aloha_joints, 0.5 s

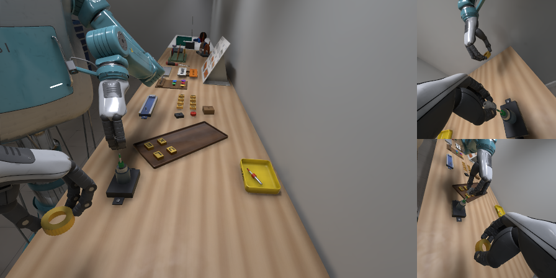R joints 107 44 -125 87 -44 39 122, 513 -197 156, 0 0 -100, 29 96 0, 30, tips 16 24 124, 21 66 125, 3 70 125. L joints 47 17 -55 115 32 -86 28, 424 -7 144, 0 0 -100, -76 65 0, 12, tips 15 -33 124, 22 -60 125, 4 -61 124. Torso joints 387. Base. Camera 776 -279 423, -33 78 -53, 89 45 9
[0.817, 0.301, -0.967, 2.000, 0.560, -1.506, 0.493, 0.13, 0.015, -0.033, 0.124, 0.022, -0.060, 0.125, 0.004, -0.061, 0.124, 1.863, 0.772, -2.174, 1.511, -0.768, 0.682, 2.127, 0.31, 0.016, 0.024, 0.124, 0.021, 0.066, 0.125, 0.003, 0.070, 0.125, 0.387, 0.000, 0.000, 0.000]

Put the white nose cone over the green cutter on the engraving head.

[0.806, 0.304, -0.972, 1.992, 0.553, -1.490, 0.489, 0.00, 0.016, -0.039, 0.123, 0.021, -0.054, 0.124, 0.004, -0.060, 0.124, 1.864, 0.772, -2.174, 1.512, -0.768, 0.682, 2.127, 0.15, 0.016, 0.036, 0.121, 0.021, 0.061, 0.124, 0.004, 0.063, 0.123, 0.387, 0.000, 0.000, 0.000]
